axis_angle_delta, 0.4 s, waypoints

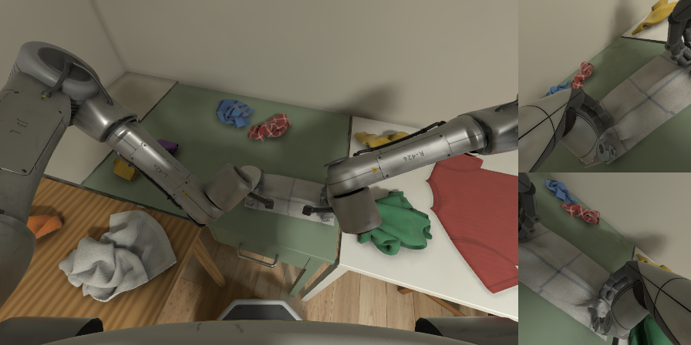R 434 -195 800, 0 0 -100, 98 -22 0, 40, tips 14 23 134, 25 79 135, 6 79 135, -11 79 131. L 483 14 800, 0 -1 -100, -96 27 0, 39, tips 14 -23 134, 25 -79 135, 6 -79 135, -12 -79 131. Base. Head 0 53. Camera 129 -1 1394, 59 0 -80, 0 -100 0

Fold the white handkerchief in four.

right position: -0.6 0.1 0.4; gripper: 3.9; thumb: 0.0 -0.1 0.0; index: 0.0 -0.1 0.0; middle: 0.0 0.0 0.0; ring: 0.0 0.0 0.0
left position: -0.5 0.2 0.4; thumb: 0.0 0.0 0.0; index: 0.0 0.0 0.0; middle: 0.0 -0.1 0.0; ring: 0.0 0.0 0.0
base: 0.0 0.0 0.0
head: 0.1 0.1
